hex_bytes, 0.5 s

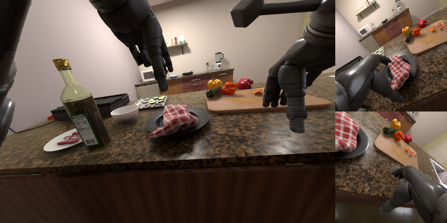R 216 120 215, 0 100 0, 38 0 92, 96, tips 15 -12 123, 21 106 124, 4 106 125, -13 107 122, -28 104 102. L -7 13 254, 19 96 19, -9 21 -97, 96, tips 15 13 123, 24 -106 124, 6 -106 125, -10 -41 65, -21 -39 59. Head 24 -1. Camera 1134, -6 35 93, 99 16 0

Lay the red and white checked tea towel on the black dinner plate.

done
